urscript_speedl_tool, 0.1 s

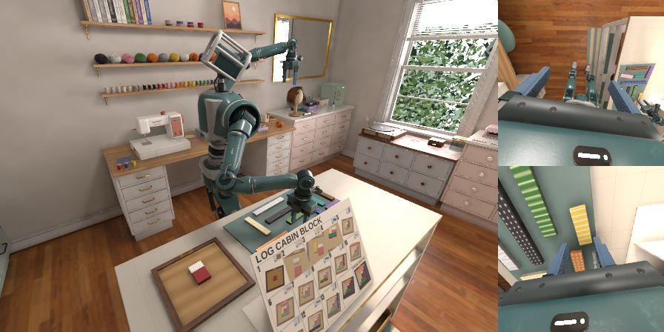R 208 640 745, -1 100 0, 68 1 -73, 46. L 254 170 1522, 0 100 0, 41 0 -91, 110. Base. Camera 1555, 0 45 89, 100 0 0

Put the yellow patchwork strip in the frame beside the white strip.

speedl(in_tool([0.037, 0.010, 0.000, 0.00, 0.00, 0.00]), a=5) # right
rq_move(149) # right
speedl(in_tool([0.000, 0.000, 0.000, 0.00, 0.00, 0.00]), a=5) # left
rq_move(0) # left
set_base([0.000, 0.000, 0.00])
